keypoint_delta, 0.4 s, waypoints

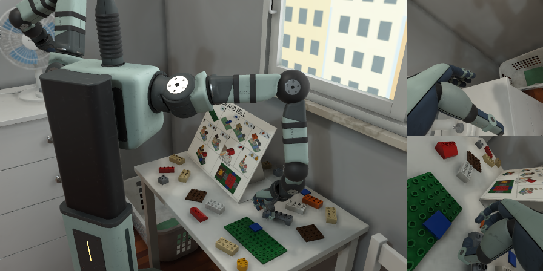R 184 756 974, -1 100 2, -55 -2 84, 19, tips 13 18 91, 14 61 92, 5 37 60, -8 34 54. L -562 387 1425, 0 100 0, -41 0 -91, 81, tips 13 10 103, 18 -89 104, 3 -90 105, -11 -90 102. Base. Camera 792, -1 43 90, 100 1 0

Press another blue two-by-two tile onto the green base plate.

R567490584496500502502501495t500500500i500500500m500499502r500500501 L500500500501500500501500500 B500500500
